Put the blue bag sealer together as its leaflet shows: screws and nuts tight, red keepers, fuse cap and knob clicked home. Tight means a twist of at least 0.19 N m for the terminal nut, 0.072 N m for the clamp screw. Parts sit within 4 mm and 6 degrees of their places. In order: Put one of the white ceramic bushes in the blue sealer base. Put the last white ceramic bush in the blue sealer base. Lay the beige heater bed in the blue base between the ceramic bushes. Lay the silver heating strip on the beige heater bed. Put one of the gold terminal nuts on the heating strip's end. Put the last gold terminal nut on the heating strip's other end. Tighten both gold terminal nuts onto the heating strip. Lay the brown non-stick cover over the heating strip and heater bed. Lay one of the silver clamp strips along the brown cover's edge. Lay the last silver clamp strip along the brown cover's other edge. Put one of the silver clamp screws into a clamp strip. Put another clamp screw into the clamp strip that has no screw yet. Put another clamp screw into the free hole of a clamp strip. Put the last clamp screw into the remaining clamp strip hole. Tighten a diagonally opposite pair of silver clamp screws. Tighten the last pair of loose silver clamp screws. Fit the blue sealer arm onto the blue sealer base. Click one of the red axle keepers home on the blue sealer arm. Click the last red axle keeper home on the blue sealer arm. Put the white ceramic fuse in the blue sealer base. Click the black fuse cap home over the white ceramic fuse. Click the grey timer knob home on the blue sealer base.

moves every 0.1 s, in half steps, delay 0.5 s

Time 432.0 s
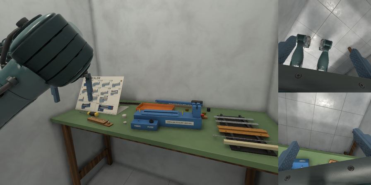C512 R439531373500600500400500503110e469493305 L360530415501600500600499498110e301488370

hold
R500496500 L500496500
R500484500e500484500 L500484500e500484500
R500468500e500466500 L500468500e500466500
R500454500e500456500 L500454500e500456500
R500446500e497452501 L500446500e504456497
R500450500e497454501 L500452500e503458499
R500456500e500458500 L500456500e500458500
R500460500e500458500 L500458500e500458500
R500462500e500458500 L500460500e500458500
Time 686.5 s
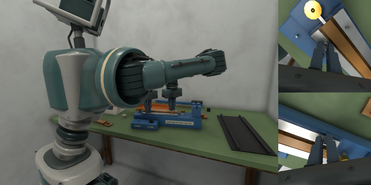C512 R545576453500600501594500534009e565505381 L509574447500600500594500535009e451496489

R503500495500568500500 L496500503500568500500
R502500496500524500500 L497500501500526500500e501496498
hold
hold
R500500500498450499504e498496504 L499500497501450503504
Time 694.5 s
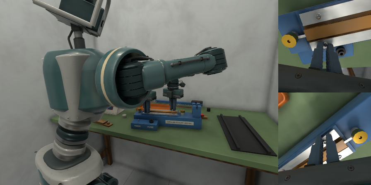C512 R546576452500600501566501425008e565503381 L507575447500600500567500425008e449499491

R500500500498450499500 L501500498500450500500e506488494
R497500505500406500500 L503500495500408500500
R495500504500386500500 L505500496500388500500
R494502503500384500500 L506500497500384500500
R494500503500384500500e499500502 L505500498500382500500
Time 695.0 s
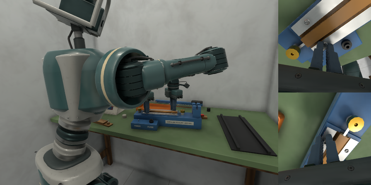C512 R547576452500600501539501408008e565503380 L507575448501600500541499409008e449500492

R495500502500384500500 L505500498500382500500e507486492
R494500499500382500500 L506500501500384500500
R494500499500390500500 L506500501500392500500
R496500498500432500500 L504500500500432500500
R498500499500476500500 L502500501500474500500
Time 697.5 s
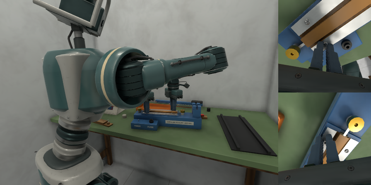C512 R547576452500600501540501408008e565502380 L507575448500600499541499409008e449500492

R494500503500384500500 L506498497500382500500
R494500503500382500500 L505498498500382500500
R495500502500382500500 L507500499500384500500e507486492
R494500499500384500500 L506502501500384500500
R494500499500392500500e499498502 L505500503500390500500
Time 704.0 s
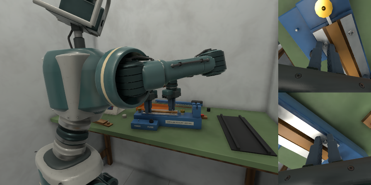C512 R544576452500600500584500555012e565505382 L509575447501600499583500556012e451495489

R506500497500618500500 L494500503500616500500
R505500496500618500500 L495500504500616500500
R503500495500608500497 L495500504500610500500
R502500496500568500497 L496500503502568501500
R501500498500526500497 L499500502502524501500
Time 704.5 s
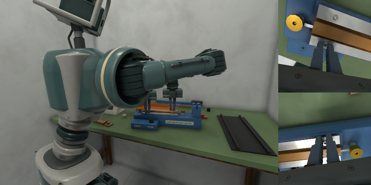C512 R546576453500600500595500470008e565505381 L508575447501600500596499471008e450498490

hold
hold
R499500502500450500503 L501500498500450500504e506488494
R496500503500402500500 L503500495500402500500
R495500504500384500500e498498504 L505500496500384500500
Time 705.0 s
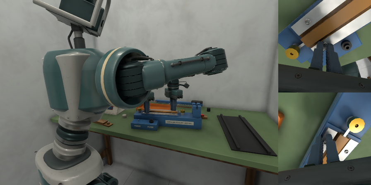C512 R547576452500600501541501409008e565503381 L507575448501600500543500410008e449501492

R494500503500384500500 L506500497500384500500
R494500503500382500500 L505500498500384500500
R493500501500382500500 L505500498500384500500e506488494
R494500499500384500500 L506500501500382500500
R494500499500392500500 L506500501500390500500
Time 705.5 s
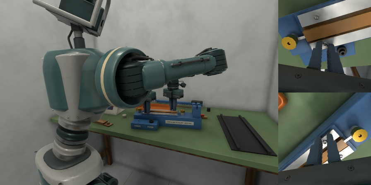C512 R546576452500600501576501435011e565504381 L507575447500600500577500436012e450499491

R498502499500432500500 L504500500500432500500
R500502500500474500500 L502500501500476500500
R500500500
hold
R500500500500508500495 L500500500500508500494
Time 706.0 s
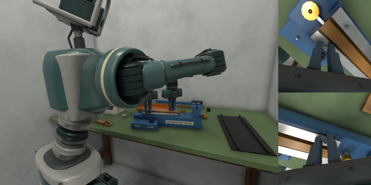C512 R545576452500600500596500527011e565505382 L509575447500600500596500529012e451497489

R502500501500550500500 L498498499500548500500
R504500500500592500500 L495498497498592499500e495504504
R504500500500612500500e499494502 L494498499498614499500
R505500498500616500497 L493500501500616500500
R505500498500618500500 L493500501500618500497
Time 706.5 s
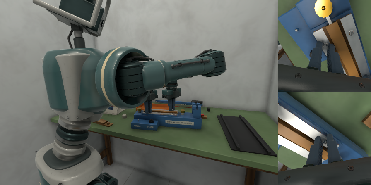C512 R544576452500600500584500555011e565505382 L509575447500600500583500556012e452496489

R505500496500618500500e501492494 L494500503500618500497
R505500496500618500500 L495500504500616500500
R504502493500610500500 L495500504500608500500
R503502495500568500500 L496500503500568500500
R501502498500524500500 L499500502500526500500e501494498
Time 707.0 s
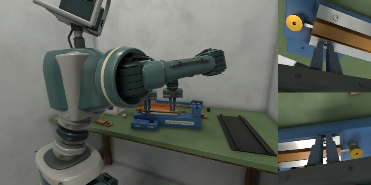C512 R546576453500600500595500470008e565504381 L508575447500600500596500471008e450498490

R501502498
hold
R501502498500492500504 L500500500500490500503
R499502502498452499500 L501500498500450500500
R496502503498408499500 L503500495500408500500
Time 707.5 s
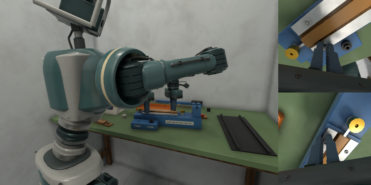C512 R547576452500600501540501409008e565503380 L507575448500600500541500409008e449501492

R495502504500386500500e499498502 L505500496500388500500
R495502502499382502500 L506500497500384500500
R495502502500382500500 L506500497500382500500
R495502502500384500500 L507500499500382500500e507486492
R495502502500384500500 L506500501500384500500
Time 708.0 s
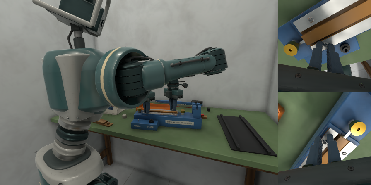C512 R546576452501600501560500420012e565504381 L507575448501600500562499421011e449500491

R494502499500390500500 L505500503500392500500
R496502500500430500500 L504500502500432500500
L502500501500474500500
R500502500500496500500
hold
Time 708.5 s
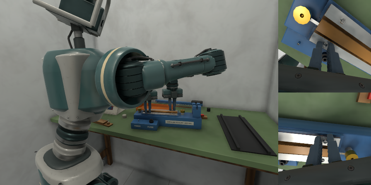C512 R545576452500600500599500516012e565504381 L509575447500600500598500518011e451497490

hold
R504502502500550500494 L498500499500550500495
R506502501500598500500e499494502 L495500497500598500500
R508502502500618500500 L494500499500616500500
R505502498500618500500 L494500499500616500500
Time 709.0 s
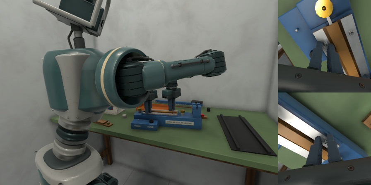C512 R544576452500600500583500556012e565505382 L509575447500600500582500557011e451496489

R505502498500618500500 L493500501499616502497e495506504
R506502497500618500497 L495500502499618502497
R505502496500618500500e500488496 L494500503500618500497
R506502494500612500500 L495500504500608500500
R503502495500570500500 L496500503499568502500
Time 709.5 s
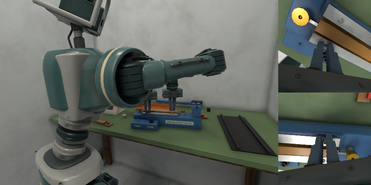C512 R545576453500600500600500502008e565505382 L509575447501600500600499503008e451498490

R502502496500526500500 L497500501499526502500
R501502498
hold
R501502498500492500504 L498500499500490500503
R500502500500450500500 L501500498500450500500
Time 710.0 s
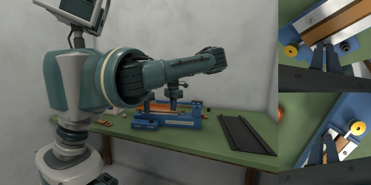C512 R547576452500600501544501410008e565503381 L507575448501600500545500411008e449500491

R499502502500406500500 L503500495500406500500e506486494
R497502505500386500500 L505500496499386502500
R494502506500382500500 L506500497499382502500
R494502503500382500500 L507500499500384500500
R493502501500384500500 L507500499500384500500
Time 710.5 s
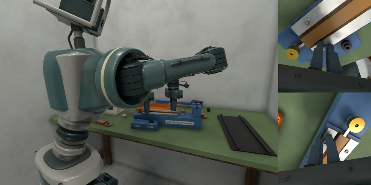C512 R547576452500600501545501411012e565503381 L507575448501600500546499411011e449500492

R493502501502384501500e500500500 L506500501500382500500e507486492
R494502499500390500500 L505500503500390500500
R496502498500430500500 L504500502500432500500
L502500501500476500500
R500502500500496500500
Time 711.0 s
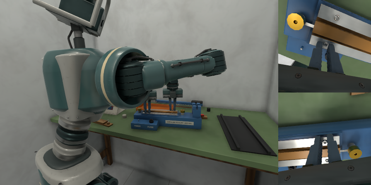C512 R546576452500600500600500495012e565505381 L508575447500600499600500496011e450498490

hold
R500502500500508500494 L500500500500508500495
R504502502500550500500 L498500499500548500500
R504502500499594502500 L495500497500592500500
R504502500500614500500 L494500499500614500500
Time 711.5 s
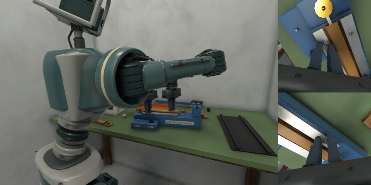C512 R544576452500600500583500555012e565505381 L509575447500600499583500556011e451496489

R505502498500618500497 L493500501500616500497e495506504
R505502498500618500500e500488496 L495500502500616500497
R506502497500618500500 L494500503500618500497
R506502494500618500500 L495500504500618500500
R506502494500610500500 L495500504500608500500
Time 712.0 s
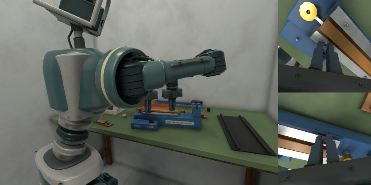C512 R545576453500600500599500513008e565505382 L509575447500600500599500514008e451497489

R503502495500570500500 L498500504500568500500
R502502496500526500500
R501502498 L500500500502504501500
hold
R501502498500492500504 L500500500500492500503
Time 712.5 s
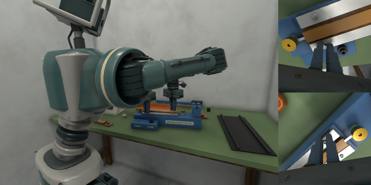C512 R547576452500600501558501419008e565503381 L507575448501600500559499419008e449500491

R500502500500452500500 L501500498500450500500
R499502502498406499500 L503500495500408500500e506488494
R497502505500386500500 L506500494500388500500
R495502504500382500500 L505500498500384500500
R495502502500382500500e499498502 L507500499500382500500
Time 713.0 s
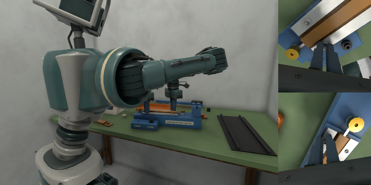C512 R547576452500600501540501408008e565503380 L507575448500600500541500409008e449500491

R495502502500382500500 L507500499500382500500
R495502502500384500500 L507500499500384500500e507486492
R493502501500392500500 L505500503500392500500
R496502500500430500500 L504500502500432500500
L502500501498474499500
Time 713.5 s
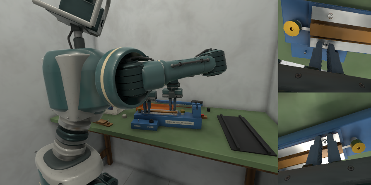C512 R546576452500600500593500463012e565505381 L508575447500600500593500464011e450499490

hold
hold
R503502499500548500494 L496500498500550500495
R506502501500598500500 L495500497500598500500
R508502502500618500500 L494500499500616500500
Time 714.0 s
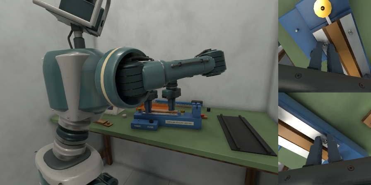C512 R544576452500600500584500554012e565505382 L509575447500600500584500555011e451496489

R505502498500618500500e501492498 L494500499500616500500e495504504
R505502498500618500500 L493500501500616500497
R506502497500618500497 L495500502500618500500
R505502496500618500500 L494500503500618500500
R506502494500610500500 L495500504500608500500
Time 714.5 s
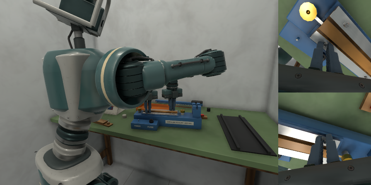C512 R545576452500600500599500513008e565505382 L509575447500600499599500514008e451497490

R505502496500568500500 L496500503500568500500
R502502496500526500500
L498500499499504502500
hold
hold
